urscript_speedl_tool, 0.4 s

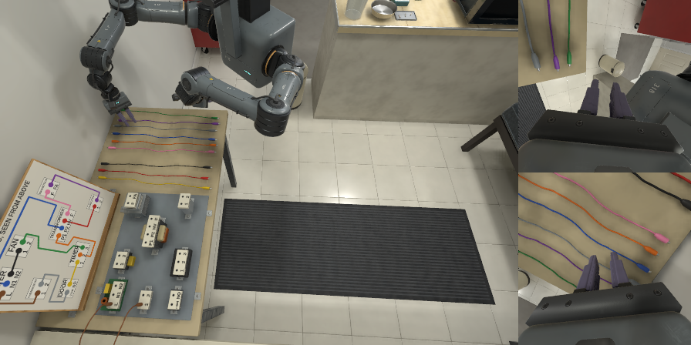R -587 912 703, 17 95 -26, -80 -2 -60, 23. L -223 826 769, 15 75 64, 8 -66 75, 23. Base. Camera 986, -1 90 44, 100 1 0

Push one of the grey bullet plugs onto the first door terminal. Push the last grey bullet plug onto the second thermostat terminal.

speedl(in_tool([-0.007, 0.041, 0.018, -0.14, -0.43, -0.50]), a=5) # right
rq_move(192) # right
speedl(in_tool([0.036, -0.033, 0.045, 0.29, -0.28, -0.06]), a=5) # left
rq_move(192) # left
set_base([0.000, 0.000, 0.000])
